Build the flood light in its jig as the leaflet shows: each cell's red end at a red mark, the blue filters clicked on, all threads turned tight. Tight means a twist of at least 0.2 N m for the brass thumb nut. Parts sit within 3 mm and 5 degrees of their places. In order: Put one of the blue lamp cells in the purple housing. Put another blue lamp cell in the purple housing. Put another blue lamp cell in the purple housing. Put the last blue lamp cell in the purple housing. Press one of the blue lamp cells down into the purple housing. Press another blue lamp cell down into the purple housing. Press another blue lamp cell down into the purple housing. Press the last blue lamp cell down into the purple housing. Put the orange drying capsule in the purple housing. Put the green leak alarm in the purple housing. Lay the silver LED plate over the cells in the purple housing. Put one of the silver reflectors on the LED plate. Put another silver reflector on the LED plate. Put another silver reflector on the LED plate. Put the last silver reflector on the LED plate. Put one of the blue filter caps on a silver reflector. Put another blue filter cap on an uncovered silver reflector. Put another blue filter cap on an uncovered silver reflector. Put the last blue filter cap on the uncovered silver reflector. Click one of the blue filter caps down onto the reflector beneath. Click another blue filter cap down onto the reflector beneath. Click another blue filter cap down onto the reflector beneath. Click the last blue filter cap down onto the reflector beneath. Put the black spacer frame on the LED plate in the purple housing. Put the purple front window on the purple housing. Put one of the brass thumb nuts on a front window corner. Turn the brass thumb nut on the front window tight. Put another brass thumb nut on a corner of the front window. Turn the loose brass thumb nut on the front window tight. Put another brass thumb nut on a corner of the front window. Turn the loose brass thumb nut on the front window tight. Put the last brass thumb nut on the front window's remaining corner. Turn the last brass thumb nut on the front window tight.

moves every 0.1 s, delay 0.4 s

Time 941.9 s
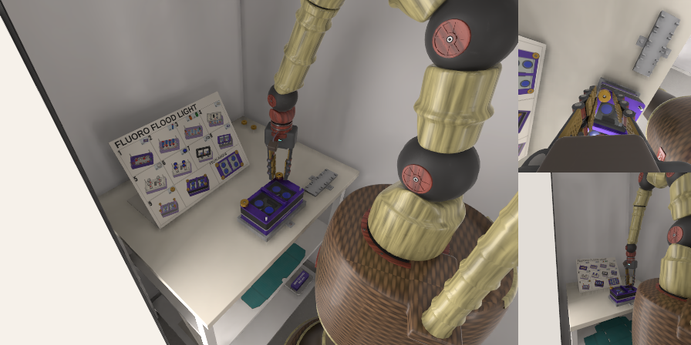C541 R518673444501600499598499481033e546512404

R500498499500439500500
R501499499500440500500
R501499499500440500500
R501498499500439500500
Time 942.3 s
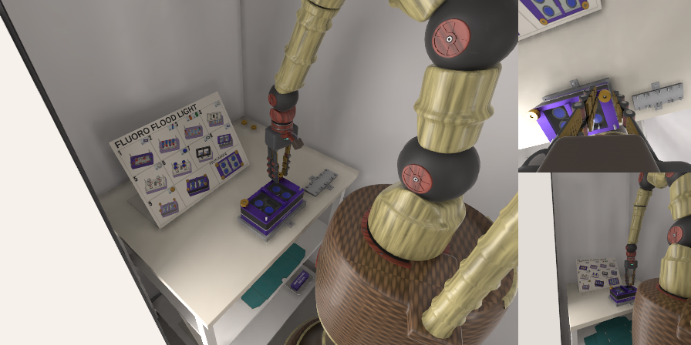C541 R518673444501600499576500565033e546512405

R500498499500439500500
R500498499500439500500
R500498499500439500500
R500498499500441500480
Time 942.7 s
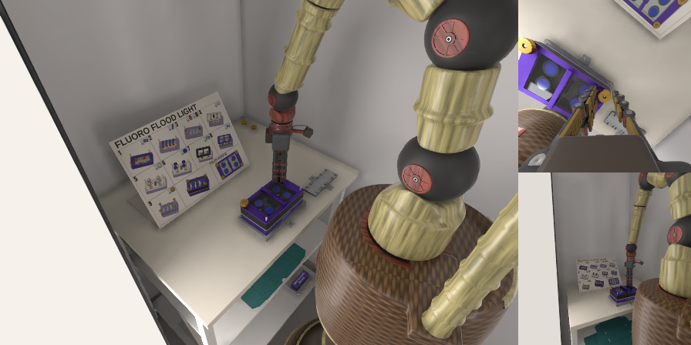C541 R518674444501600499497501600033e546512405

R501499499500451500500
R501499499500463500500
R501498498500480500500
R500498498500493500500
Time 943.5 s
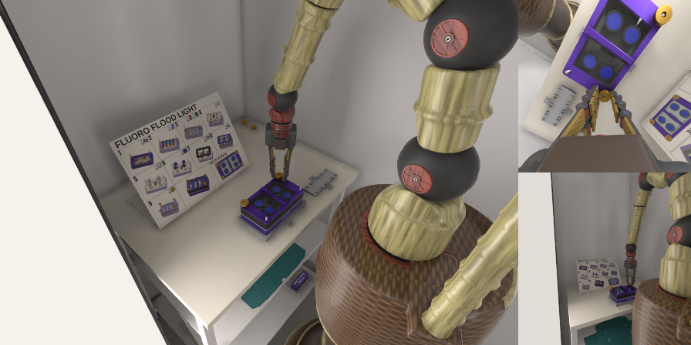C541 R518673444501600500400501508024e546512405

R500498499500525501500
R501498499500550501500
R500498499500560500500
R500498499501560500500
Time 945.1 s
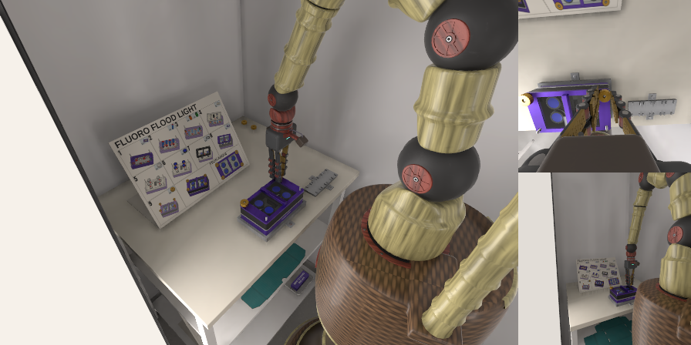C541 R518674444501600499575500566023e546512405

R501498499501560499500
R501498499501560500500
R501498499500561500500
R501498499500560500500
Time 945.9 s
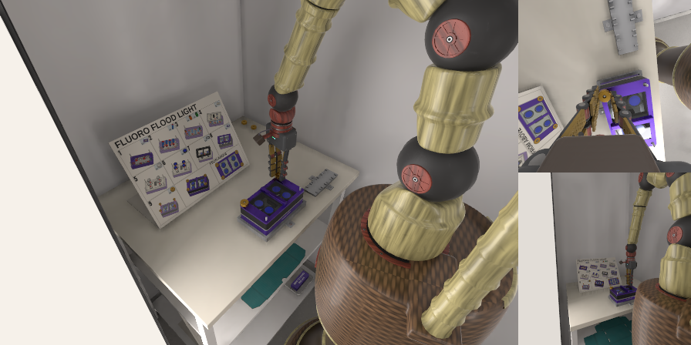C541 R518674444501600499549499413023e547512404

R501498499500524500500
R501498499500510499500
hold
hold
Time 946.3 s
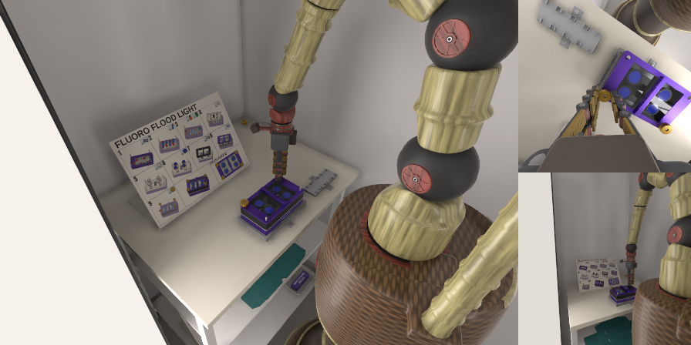C541 R518674444500600499484499401023e547512405

R501498498501502500500
hold
hold
R501498498500511500500
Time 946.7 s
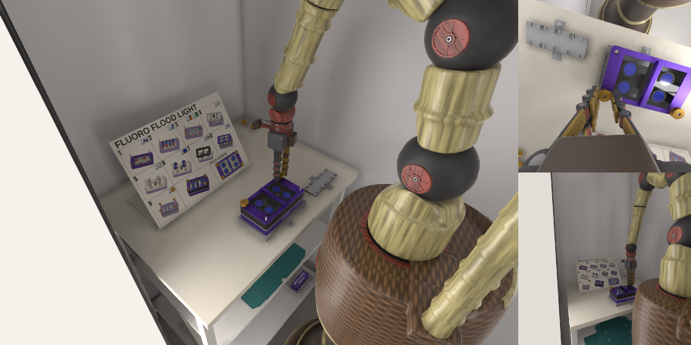C541 R518674444501600499458499409023e546512405

R501498498500520500500
R501498498500522500500
R501498498500518500500
R500498499500511500500
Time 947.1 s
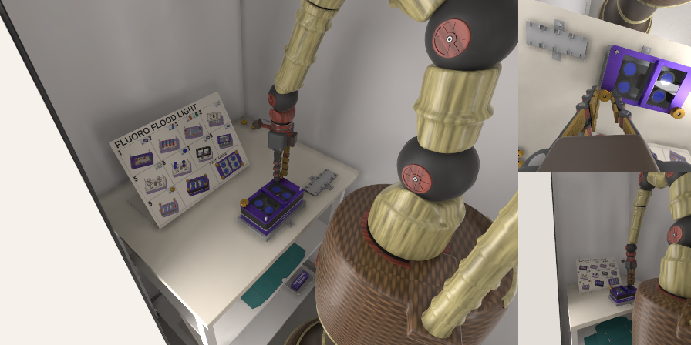C541 R518674444500600499457500410023e547512404

hold
hold
hold
hold
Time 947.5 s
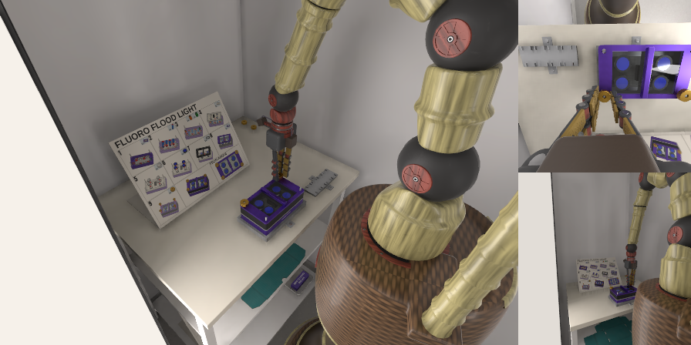C541 R518674444500600499435500424023e547512404

hold
R500497500500500500510
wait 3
R500496500
R500494499
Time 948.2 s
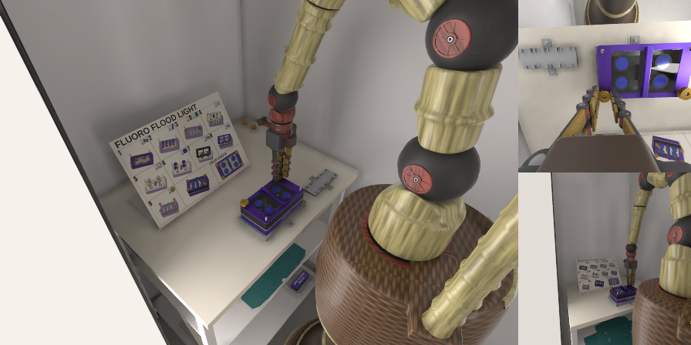C541 R518674444501600499434500425023e546512405

R500488501500498500500
R499483507501493500503
R496485522501480500500
R493491537500467500500
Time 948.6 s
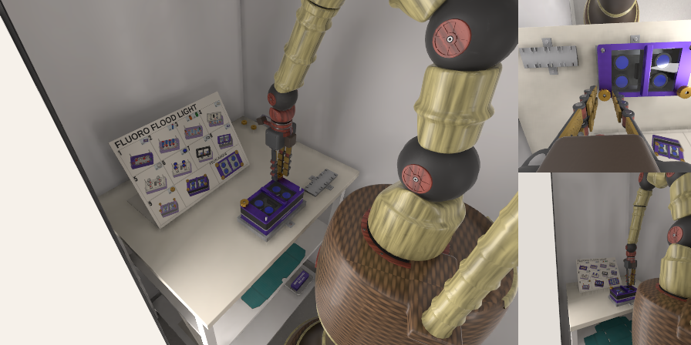C541 R518673444501600499434500425033e547512404

R490498549499457500500
R489501555500452500500
R489503556500450500500
R490502556501450500500
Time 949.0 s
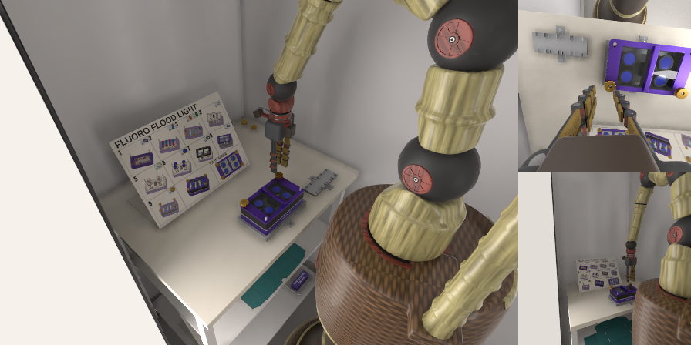C541 R516668451501600500450500413036e548510404

R490503555501450500500
R489504554501450500500
R488505555501450501500
R488506556501450501500
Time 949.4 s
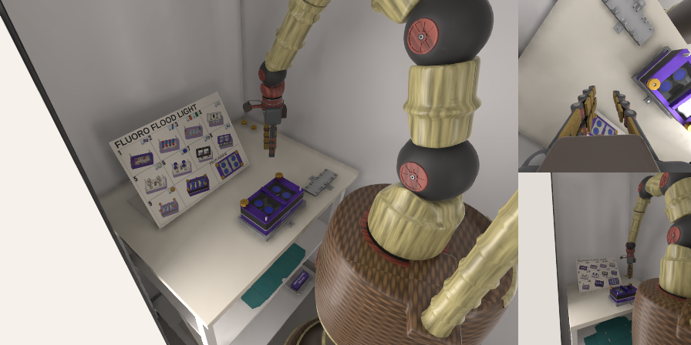C541 R511669475501600498518498402036e545518416

R489506556501450501500
R489507555501450500500
R489507554501450500500
R489508554501450501500
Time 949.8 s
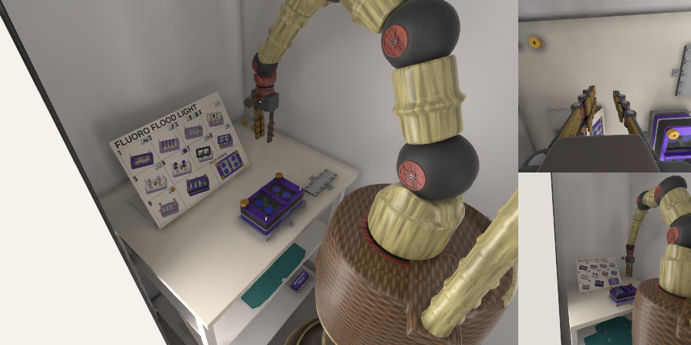C541 R506671499501600499580498439036e542529430

R489508552501452501500
R490509549501456501500
R492509541501462501500
R494509532502469501500
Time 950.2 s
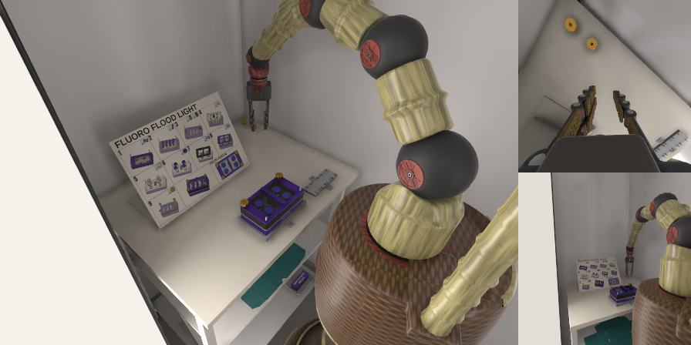C541 R500675523501600498600499509036e539546443

R495510520502480500500
R497511509502490500500
R499510502501496500500
R501506499
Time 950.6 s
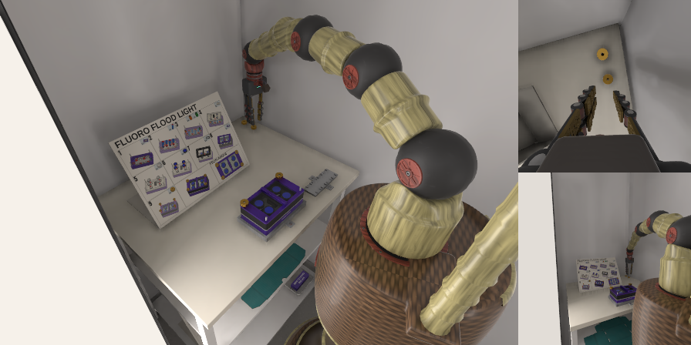C541 R496680543501600498576501565036e536569454

R501503498
R501502497
hold
hold
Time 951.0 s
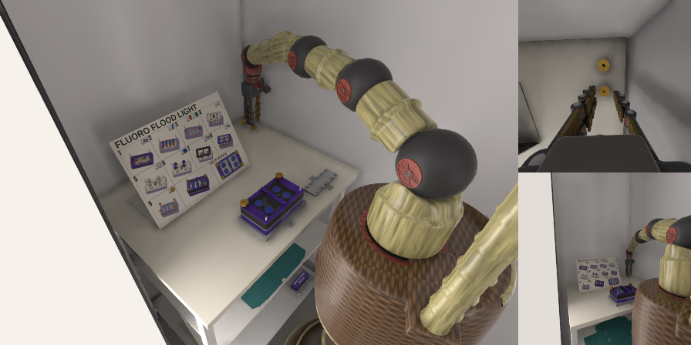C541 R495685548501600499566500575036e535582457

hold
hold
hold
R502497497
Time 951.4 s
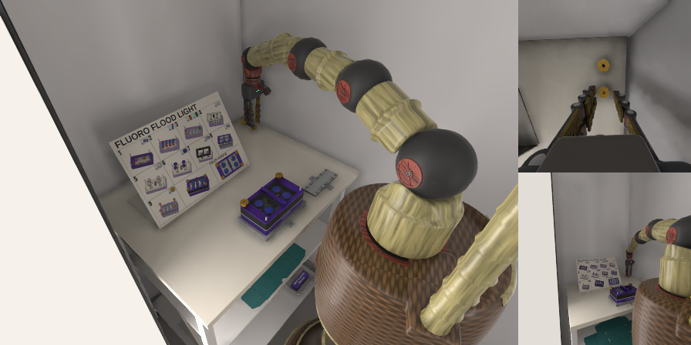C541 R495687548501600499566500575036e535583457

R502497496
hold
hold
hold
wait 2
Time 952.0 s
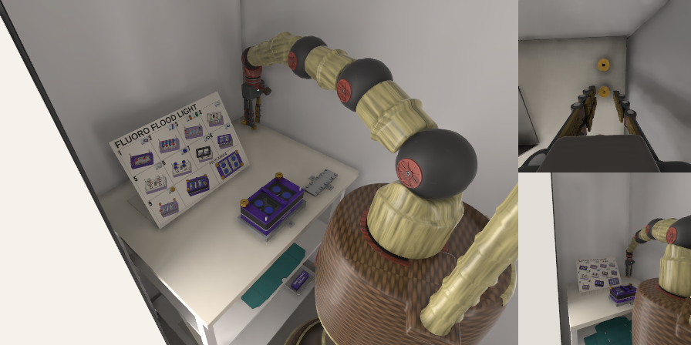C541 R495686548501600499566500575036e536582457

hold
R501503498
R501509498
R501511498
R500507499501500501481
R501504497
hold
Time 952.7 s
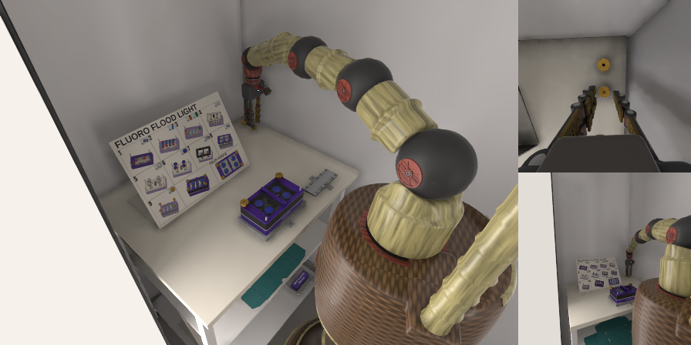C541 R495687548501600499566500575036e535583457

R501498497
hold
hold
hold
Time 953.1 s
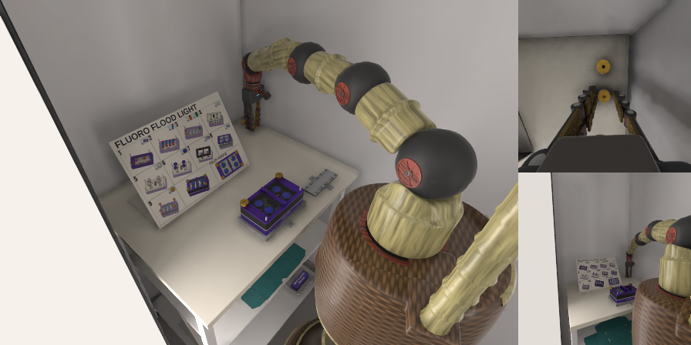C541 R495692548501600499566500575036e535586457

hold
hold
hold
hold
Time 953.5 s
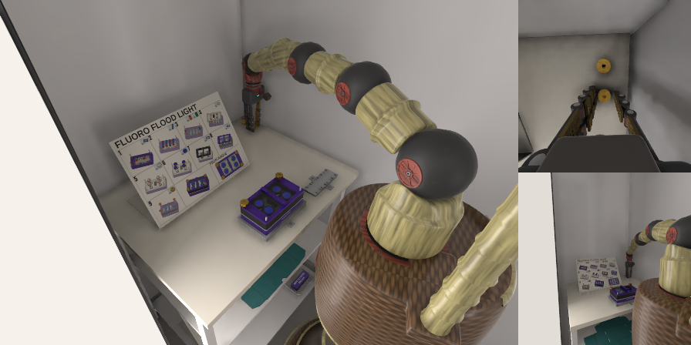C541 R495692548501600500566500575036e535586457

R502488495500498500500
R504479491500495500500
R507476480500489500490
R511482466500482500500
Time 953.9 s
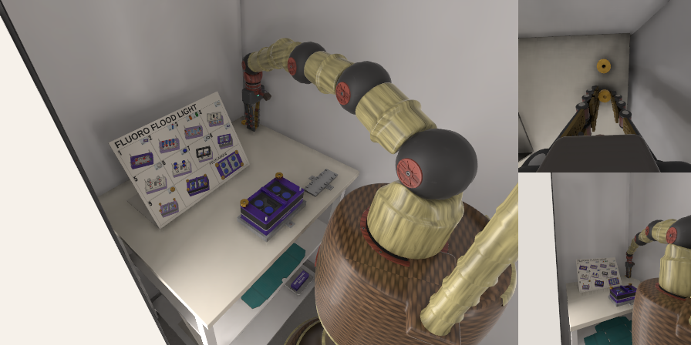C541 R495692548501600500566500575023e535586457

R514483457500476500500
R516482451499472500500
R517483446499469499500
R519483443499466499500
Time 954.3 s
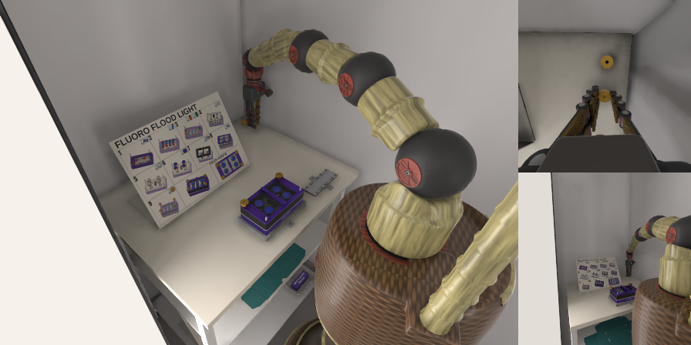C541 R496686544501600500560500580023e536575455

R520483441499465499500
R520482440499464499500
R520483440498464499500
R519484440498464499500
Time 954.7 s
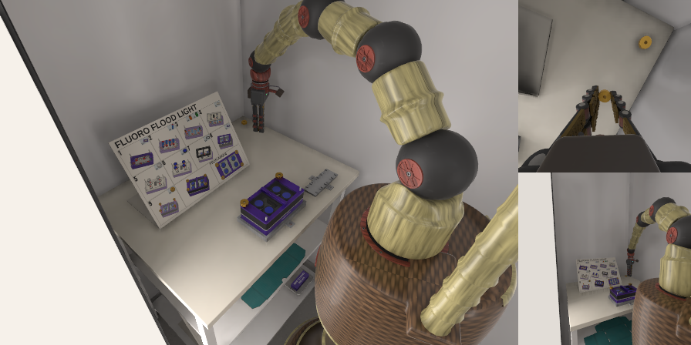C541 R503680524500600501524499597023e539550445

R519485440499464499500
R520485440499464499500
R520485440499464500500
R520486440498464500500
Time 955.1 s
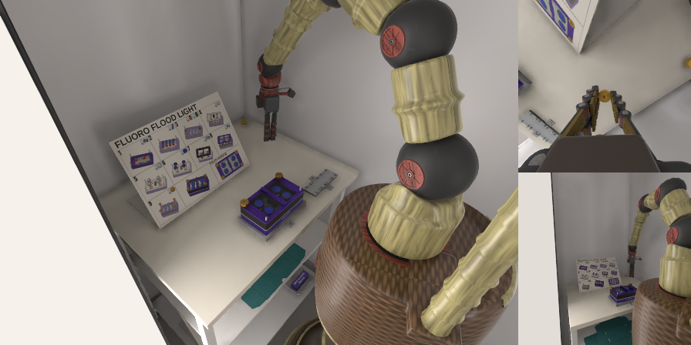C541 R511673499500600501472499596023e544530431

R520487439498464499500
R519487439499464499500
R519487441499465499500
R518488443499466499500
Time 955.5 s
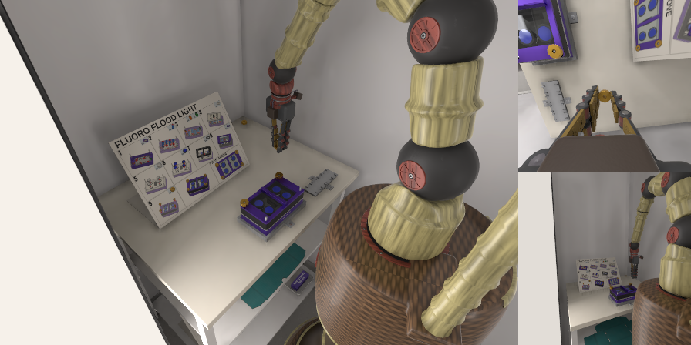C541 R519668477500600501432500573023e550516416

R517491448499469500500
R514494456499474500500
R511498467499480500500
R507504480499487499500
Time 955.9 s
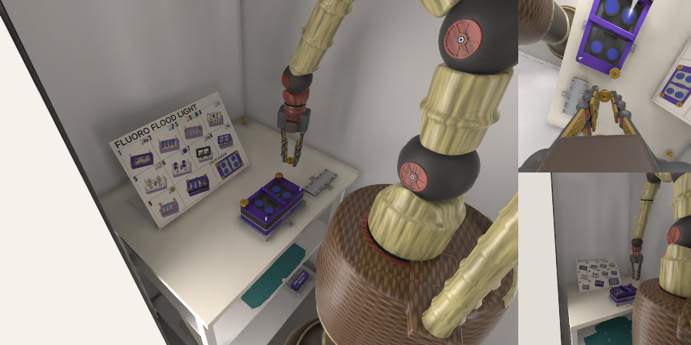C541 R528663448501600501403500522023e556506399

R504509490499493500500
R501510496
R501507499499500500500
R501503500
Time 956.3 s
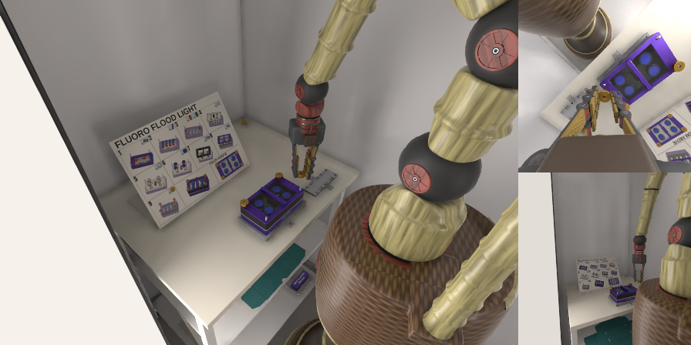C541 R535661429500600501401500483023e562500387

hold
R501499499
hold
hold
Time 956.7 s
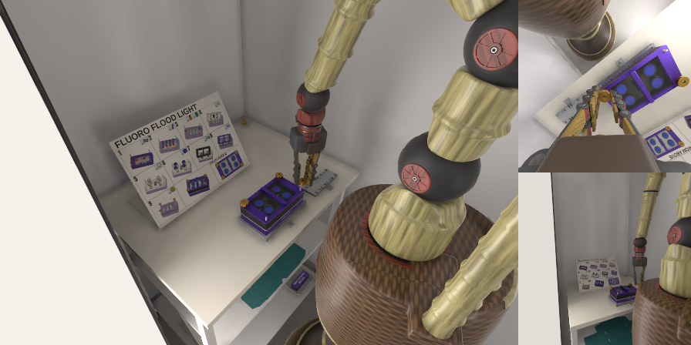C541 R535665427501600499403500477023e560502389

hold
hold
hold
R501499500
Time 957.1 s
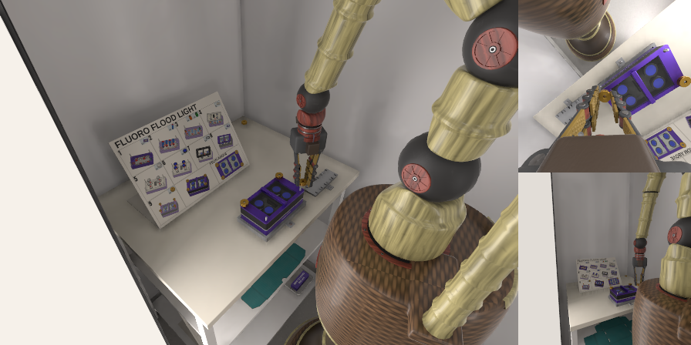C541 R535665427501600499403500478023e560502390

R501499501
hold
R500499500
hold
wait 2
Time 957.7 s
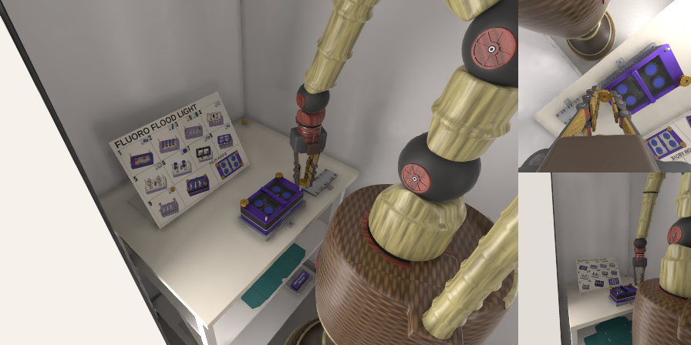C541 R535665427501600499403500478023e560503390

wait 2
R500503502
R499507505
R499508504
R500506501
R501504499501500500500
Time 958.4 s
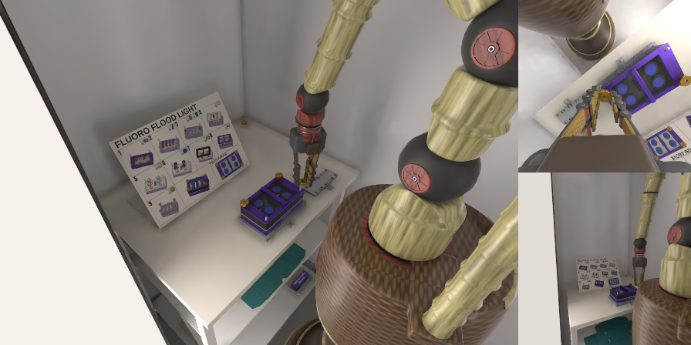C541 R535666428501600499403500478023e559503390

R502503499
R501504498
R501504499
R501502499
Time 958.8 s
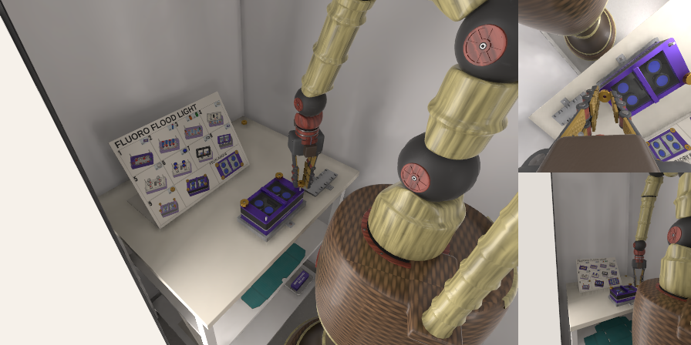C541 R535669429501600499403501478023e557505394

hold
hold
R501501499500505500500
R501504499500513500500
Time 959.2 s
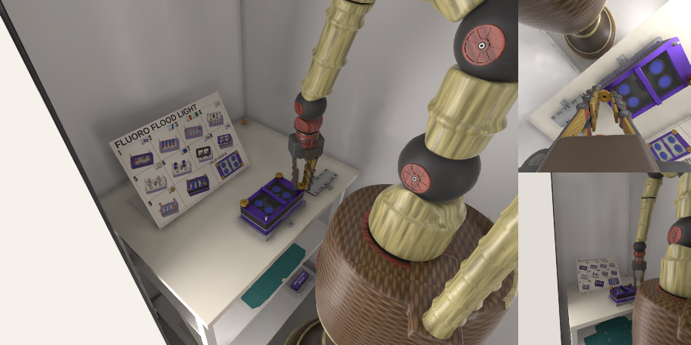C541 R535672429501600500403501478023e556506395

R501503499500532500500
R501500499500550500500
R501500499500559500500
R501500499500561500500
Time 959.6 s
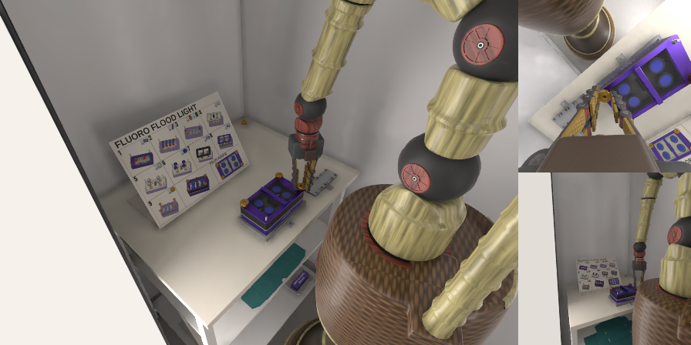C541 R535672429501600500401500483023e556507396

R501500500500561500500
R501500500500561500500
R501500500500561500500
R501500500500561500500
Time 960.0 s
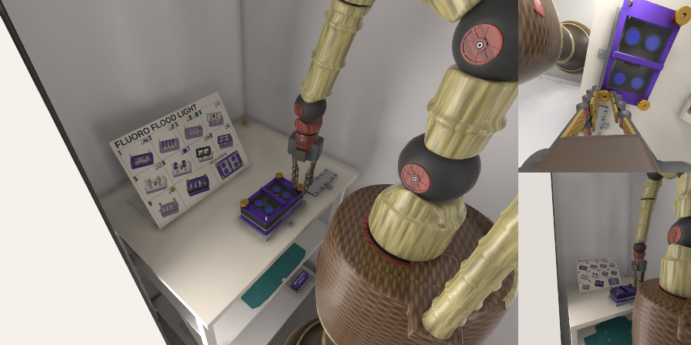C541 R535673429500600500415501552023e556507396

R501500500500561500500
R501500500501561500500
R501500500501561500500
R501500500500561500500
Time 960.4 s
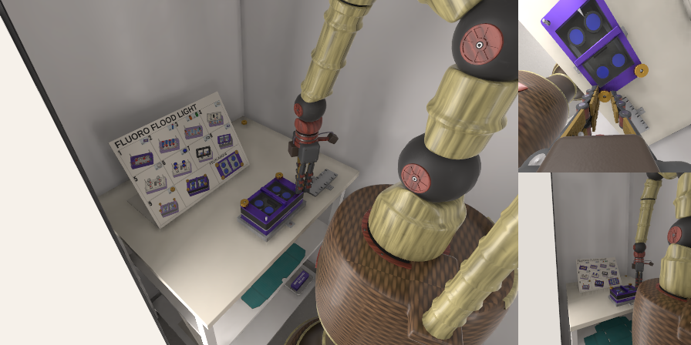C541 R534673429501600499487501599023e556507396

R501500500500562500500
R501500500501562500500
R502500500501561500500
R502500500500561500500
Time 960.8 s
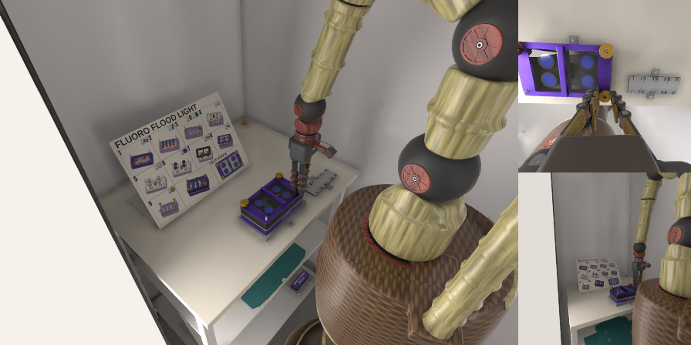C541 R534673429501600499569500572023e556507396

R502500499500561500500
R502500499501561500500
R501500499501561500500
R501500499500559500510
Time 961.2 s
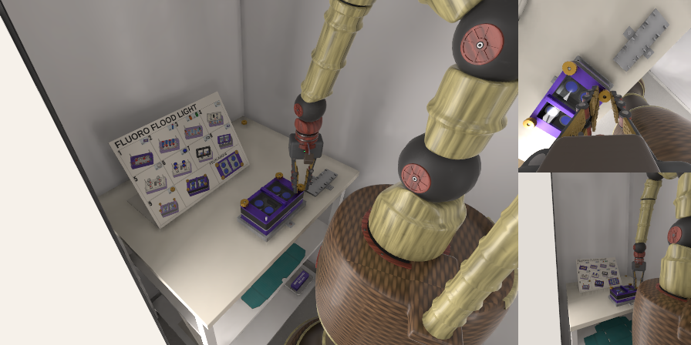C541 R535673429501600499600499491023e556508396

R501500499500545500500
R501500499501528500500
R501500499501508500500
R501500499500491500500
